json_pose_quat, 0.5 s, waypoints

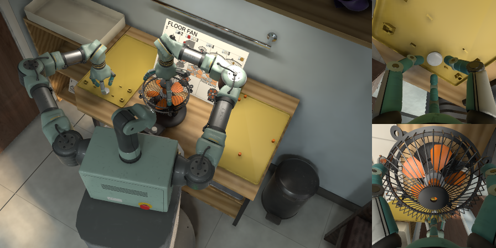R 485 -14 971, 0 0 -100, -77 64 0, 142, tips 0 -97 137, 84 48 137, -84 48 137. L 530 298 829, 0 0 -100, 76 -65 0, 47, tips 0 32 146, 27 -16 146, -27 -16 147. Base. Camera -461 -213 2167, 54 6 -84, 18 -98 5
{"right": {"position": [0.485, -0.014, 0.971], "rotation": [0.001, 0.425, -0.905, 0.000], "gripper": 0.142, "thumb": [0.000, -0.097, 0.137], "index": [0.084, 0.048, 0.137], "middle": [-0.084, 0.048, 0.137]}, "left": {"position": [0.530, 0.298, 0.829], "rotation": [0.001, -0.907, -0.420, 0.001], "gripper": 0.047, "thumb": [0.000, 0.032, 0.146], "index": [0.027, -0.016, 0.146], "middle": [-0.027, -0.016, 0.147]}, "base": [0.000, 0.000, 0.000]}

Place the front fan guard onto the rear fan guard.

{"right": {"position": [0.484, -0.014, 0.949], "thumb": [0.000, -0.066, 0.147], "index": [0.045, 0.024, 0.149], "middle": [-0.042, 0.021, 0.148]}, "left": {"position": [0.531, 0.299, 0.829], "gripper": 0.048, "index": [0.027, -0.015, 0.147], "middle": [-0.028, -0.016, 0.147]}}
